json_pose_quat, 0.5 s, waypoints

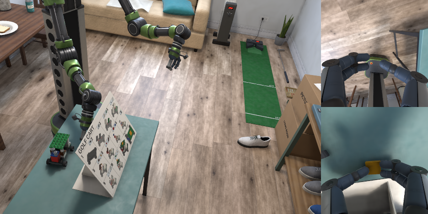R 543 -460 12, 0 0 -100, -33 94 0, 21, tips 0 -20 129, 12 19 130, -12 19 130. L 658 151 206, 0 0 -100, 5 -100 0, 20, tips 0 19 129, 12 -18 131, -12 -18 131. Base. Camera 1363 -1161 1142, -38 66 -64, 82 57 10
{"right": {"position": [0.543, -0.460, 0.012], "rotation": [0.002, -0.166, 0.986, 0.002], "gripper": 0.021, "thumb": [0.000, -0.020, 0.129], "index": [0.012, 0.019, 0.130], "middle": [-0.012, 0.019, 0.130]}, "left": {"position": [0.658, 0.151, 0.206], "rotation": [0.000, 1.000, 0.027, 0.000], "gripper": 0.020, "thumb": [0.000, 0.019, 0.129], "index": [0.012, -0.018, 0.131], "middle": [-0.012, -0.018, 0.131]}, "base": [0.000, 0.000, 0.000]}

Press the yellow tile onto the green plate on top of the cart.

{"right": {"position": [0.544, -0.496, 0.122], "rotation": [0.002, -0.167, 0.986, 0.002], "gripper": 0.006, "thumb": [0.000, -0.007, 0.121], "index": [0.012, 0.010, 0.126], "middle": [-0.012, 0.010, 0.126]}, "left": {"position": [0.657, 0.151, 0.206], "rotation": [0.002, 1.000, 0.026, 0.000], "gripper": 0.021}}
